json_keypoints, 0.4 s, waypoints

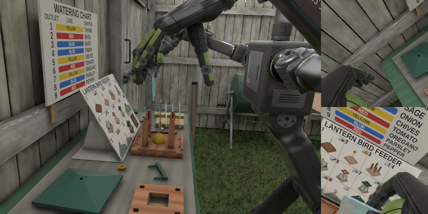R 491 -116 1122, -3 22 -98, 100 -1 -3, 0, tips 15 40 124, 24 54 125, 7 54 125, -10 42 56, -22 42 51. L 389 544 1209, 0 0 -100, -100 0 0, 96, tips 15 12 123, 21 -106 124, 4 -106 125, -13 -107 122, -28 -104 102. Base. Camera 382 971 1271, 7 -96 -26, -100 -8 4
{"right": {"points": [494.6, -142.2, 1238.8, 481.3, -116.0, 1122.0, 501.3, -116.2, 1121.4], "thumb": [14.9, 40.4, 124.0], "index": [23.5, 53.6, 125.5], "middle": [6.7, 53.8, 124.9], "ring": [-10.1, 42.2, 56.3], "little": [-21.8, 41.7, 51.3]}, "left": {"points": [388.9, 544.0, 1329.5, 330.7, 543.8, 1209.6, 446.7, 543.9, 1209.4], "thumb": [15.0, 12.0, 123.1], "index": [21.1, -105.6, 124.2], "middle": [4.0, -106.2, 125.3], "ring": [-12.6, -106.9, 121.5], "little": [-28.1, -104.4, 102.2]}, "base": [0.0, 0.0, 0.000]}

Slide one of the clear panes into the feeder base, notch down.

{"right": {"points": [498.1, -55.1, 1224.6, 488.3, -29.4, 1107.3, 508.3, -29.6, 1107.3], "thumb": [17.8, 59.7, 115.8], "index": [21.7, 44.3, 121.8], "middle": [5.6, 44.8, 120.5], "ring": [-10.3, 42.4, 56.0], "little": [-21.2, 40.8, 51.9]}, "left": {"points": [389.0, 544.1, 1329.0, 330.9, 544.0, 1209.1, 446.9, 544.0, 1209.0]}, "base": [0.2, 0.6, 0.000]}
